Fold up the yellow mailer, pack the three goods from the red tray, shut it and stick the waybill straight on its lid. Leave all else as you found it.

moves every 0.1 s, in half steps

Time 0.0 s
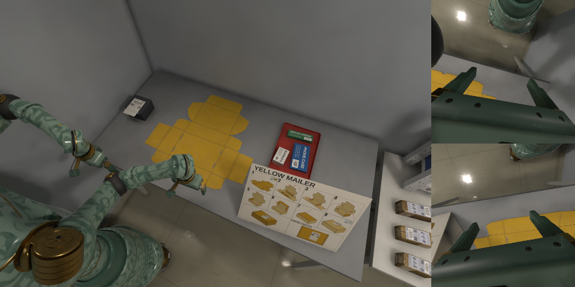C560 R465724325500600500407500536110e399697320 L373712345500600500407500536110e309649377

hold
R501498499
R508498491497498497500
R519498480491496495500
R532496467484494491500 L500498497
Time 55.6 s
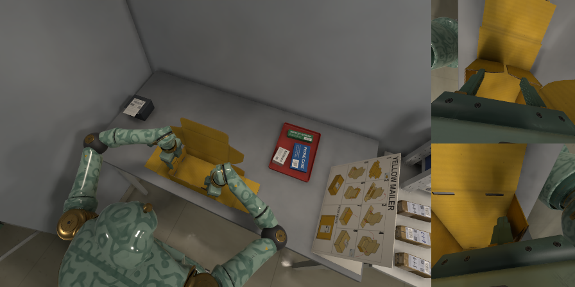C560 R480752333462593503487498401000e544721277 L442742367501600501540499592077e370693364

R501500498
R543494507502500504500
R584488512505500509500
R595492511510502519500
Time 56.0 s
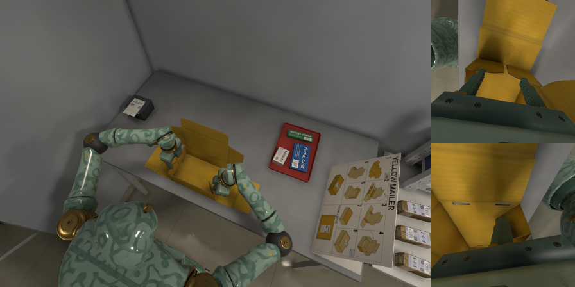C560 R491750334458591506487500401000e548720273 L442742367501600501540499592077e370693364

R583498506516504528500
R577502507519504534500
R580502506520504532500
R590502517515504526500
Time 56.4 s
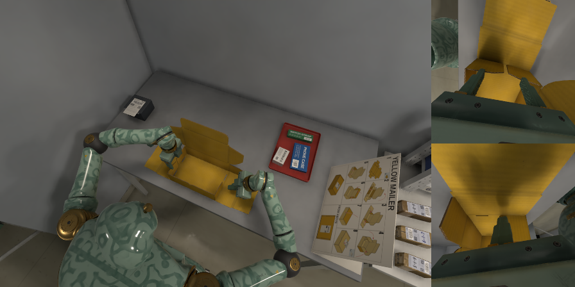C560 R508750335439577518483510402000e553724257 L442742367501600501540499592077e370693364

R598502529510502516500
R596504540
R589504550502500501500
R569502564
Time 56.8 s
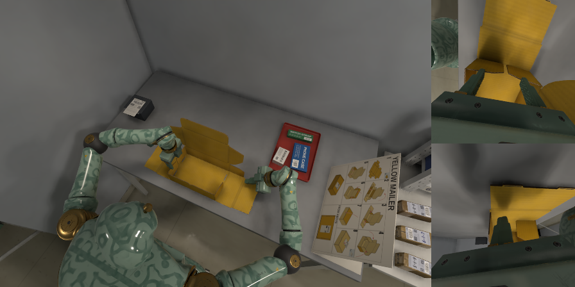C560 R526750342435573521483513402000e553721260 L442742367501600501540499592077e370693364

R548502574
R519502568
R492502550
R458500538
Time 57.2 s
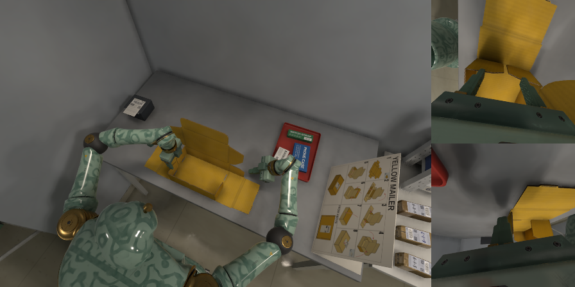C560 R530750355435573521483513402000e548717274 L442742367501600501540499592077e370693364

R436500527
R441500506503502500500
R463502488507504501500
R485500487
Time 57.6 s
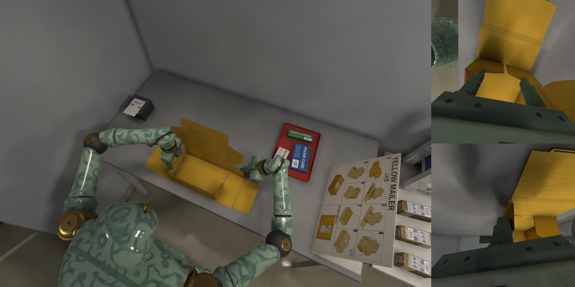C560 R520749355436572525481516403000e548721272 L442742367501600501540499592076e370693364

hold
hold
L501526506
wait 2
R502504504
R502504507
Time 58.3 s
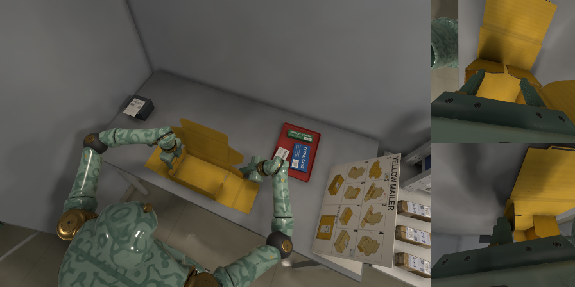C560 R520749355435572525481516403000e548721271 L442742367501600501540499592076e370693364

hold
hold
hold
R483500476514504493500
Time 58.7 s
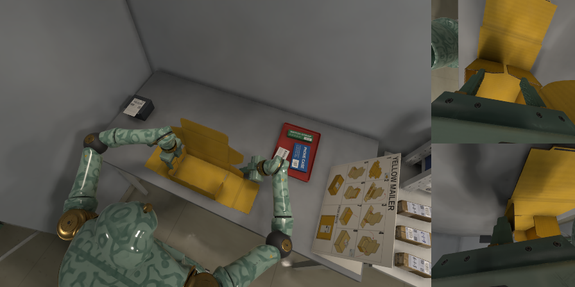C560 R520749356435572525481516403000e548721272 L442742367501600501540499592076e370693364

R466498454527506486500e526542412
R459498453531506481500
R454500467529504477500
R450500482526502475500
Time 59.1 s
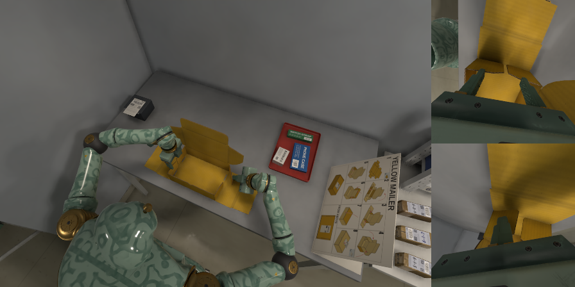C560 R511749346449574545481541411000e552728255 L442742367501600501540499591076e370693364

R450502492523500472500
R451502503520500470500
R452502515518500466500
R453500526512498463500
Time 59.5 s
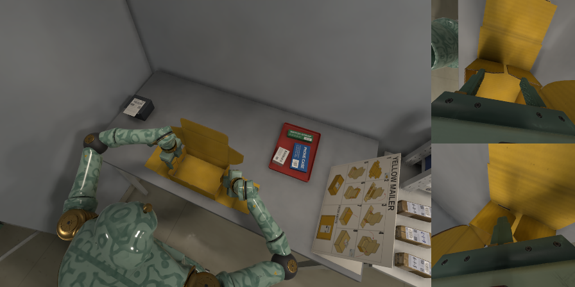C560 R502749347465576555491555417000e552729255 L442742367501600501540499591076e370693364

R458502532508498462500
R464502540506498461500
R470502545505498463500
R482500547502498473500
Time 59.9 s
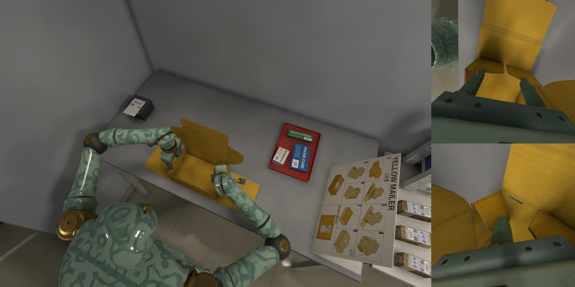C560 R493749355487580559510560420000e547725270 L442742367501600501540499591077e370693364

R491500539500500484500
R497502526499500492500
R499500507498498496500
R500494484495490491500
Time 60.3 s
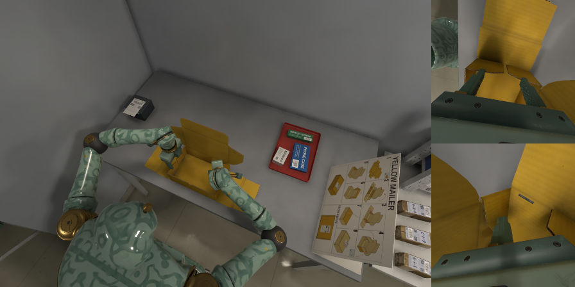C560 R492748359492581557515558420000e544722276 L442742367501600501540499592077e370693364

R501488467491482480500
R502484463489478473500
R504482464488476474500
R504480470488476474500
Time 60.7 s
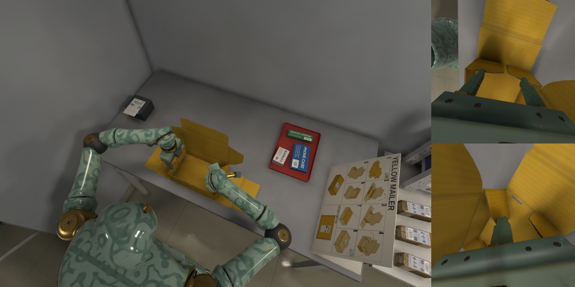C560 R492745351499586551538547420000e546714277 L442742367501600501540499592077e370693364

R506480474489474475500
R507480479489474475500
R510478482489474475500
R508480484489472475500
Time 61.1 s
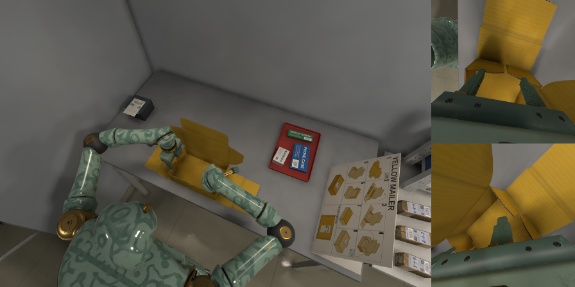C560 R494740346506589545560533427000e547704278 L442742367501600501540499592076e370693364

R508484484491472477500
R510490482491472477500
R508498484491472477500
R508506484489472478500
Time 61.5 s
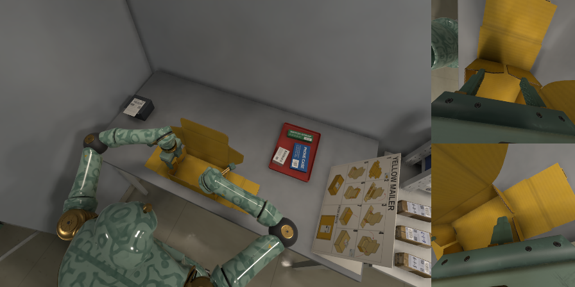C560 R495738342512590542576519438000e547697278 L442742367501600501540499592076e370693364

R508510484489472478540
R510512485489470478540
R509512486491472480540
R506508492495482488513
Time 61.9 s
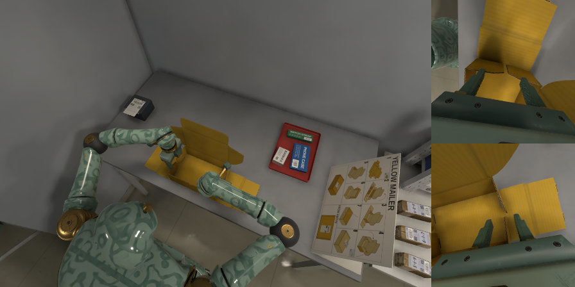C560 R497740338518590538590500457050e548693277 L442742367501600501540499592076e370693364

hold
hold
hold
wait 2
R505520509
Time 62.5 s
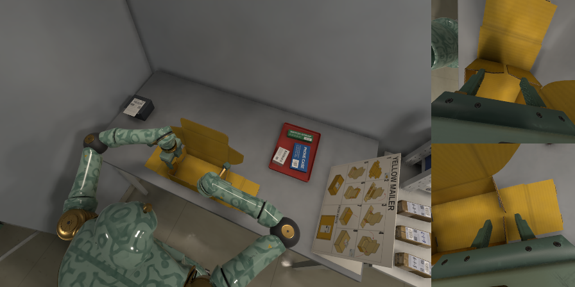C560 R497740338518590538591500458050e548693277 L442742367501600501540499592077e370693364

R509540515500500500491
R512550520
R509550523500500500482
R504548524
